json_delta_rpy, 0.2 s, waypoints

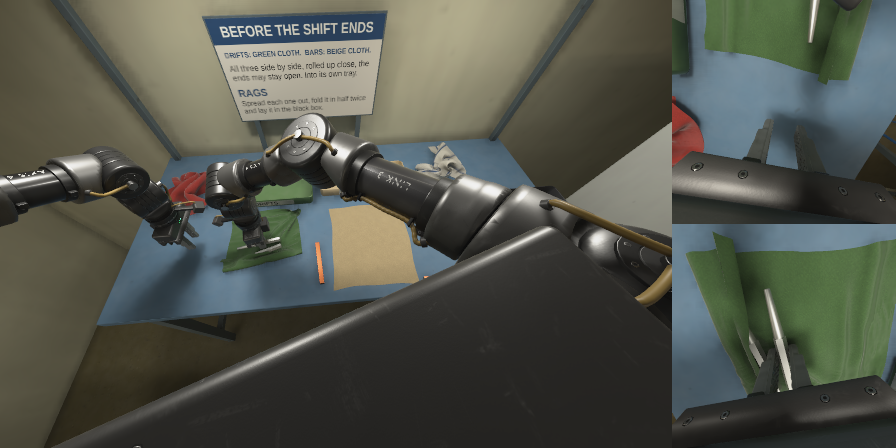R 529 62 18, 0 0 -100, 99 -13 0, 15. L 584 248 72, 0 0 -100, -95 30 0, 30. Base. Head -23 57. Camera 115 -27 670, 50 -21 -84, -39 -92 0

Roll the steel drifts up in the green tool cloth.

{"right": {"position": {"x": 0.0, "y": 0.0, "z": 0.8}, "grip": 0.07}, "left": {"position": {"x": -0.4, "y": -0.3, "z": -0.2}}, "head": {"pan": 0.1, "tilt": 0.0}}
